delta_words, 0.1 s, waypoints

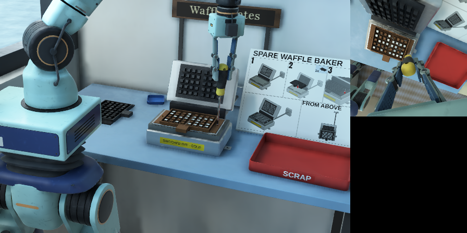R 164 458 1457, -1 100 0, 96 1 29, 31. Base. Camera 713, 1 39 92, 100 -4 0

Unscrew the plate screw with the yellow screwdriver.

R down 4 tipaway 1 ccw 55 close 9
